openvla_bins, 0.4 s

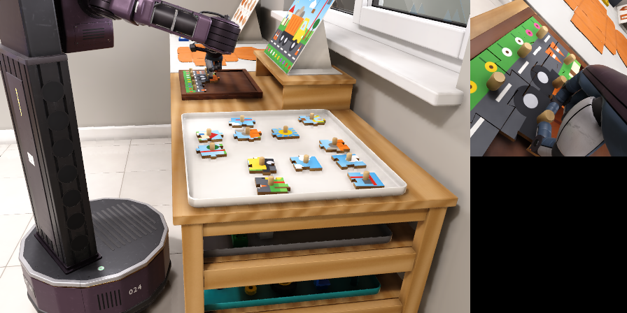R -92 -286 1507, -1 90 43, -14 -42 89, 2, tips 15 28 90, 15 48 92, 5 38 54, -9 36 48, -18 35 44. Base. Camera 1161, 2 -90 -43

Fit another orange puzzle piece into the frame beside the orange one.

128 124 126 128 128 128 0 128 128 128 128 128 128 128 128 128 128 128 128 128 128 128 128 128 128
